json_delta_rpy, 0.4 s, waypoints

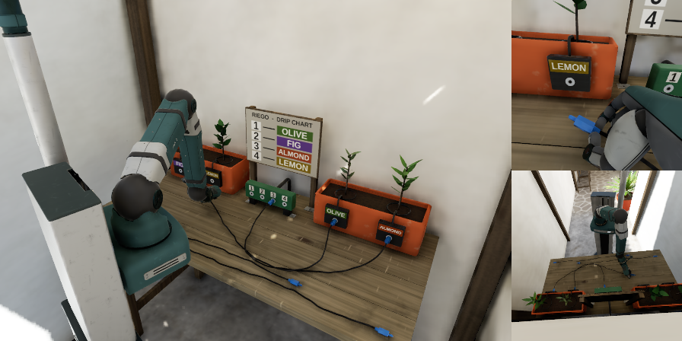R 482 377 37, 2 61 -79, 100 0 2, 0, tips 18 37 106, 19 57 106, 6 43 65. Base. Camera -192 -739 847, 58 67 -46, 75 -66 -1

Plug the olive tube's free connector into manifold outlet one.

{"arm": {"position": {"x": -0.8, "y": 0.2, "z": 1.1}, "rotation": {"roll": -0.1, "pitch": 0.1, "yaw": 0.0}, "thumb": {"thumb_x": 0.1, "thumb_y": 2.5, "thumb_z": -1.5}, "index": {"index_x": -0.1, "index_y": -2.2, "index_z": -1.1}, "middle": {"middle_x": 0.0, "middle_y": 1.0, "middle_z": -2.5}}}
